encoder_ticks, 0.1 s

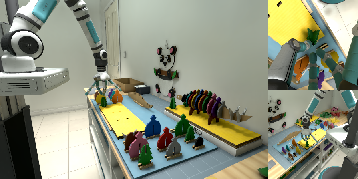R joints -48 26 125 0 28 -59, 343 313 128, 1 0 -100, -28 96 0, 16, tips 0 -17 148, 112 -36 130, 9 12 147, -9 12 146, -112 -36 130. Torso joints 750. Base. Camera 435 -670 371, 12 97 -22, 99 -13 -1
1504,2345,3475,2046,2366,1382,16,0,-17,148,112,-36,130,9,12,147,-9,12,146,-112,-36,130,750,0,0,2048

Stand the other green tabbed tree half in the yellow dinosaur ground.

1560,2311,3514,2048,2360,1325,14,0,-16,147,112,-36,130,9,12,147,-9,12,146,-113,-37,129,750,0,0,2048
